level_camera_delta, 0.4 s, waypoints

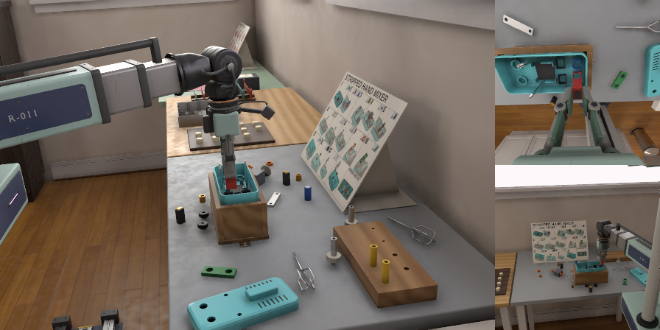R -61 397 1008, 1 100 0, 16 0 -99, 15. Base. Camera 562, -2 36 93, 100 5 0

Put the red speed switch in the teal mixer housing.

R499513499500500500493 B500500500
